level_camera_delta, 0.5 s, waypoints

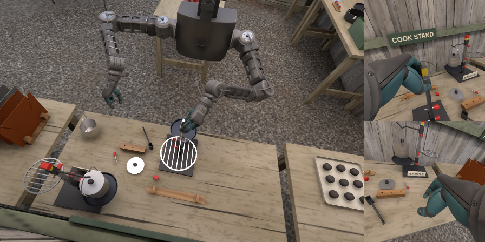R -313 853 638, 24 95 -20, -65 0 -76, 19, tips 15 23 125, 15 71 126, 7 44 74, -10 40 66. L 56 731 436, -53 84 -16, 18 29 94, 22, tips 17 -30 124, 23 -69 126, 6 -66 125, -11 -43 56. Base. Camera 1063, 6 84 54, 100 -7 0

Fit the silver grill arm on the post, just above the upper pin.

R500500500500501500499t500500500i500500500m500500500r500500500 L500584500499500500485t501469487i499516495m499516493r500500500 B500500500
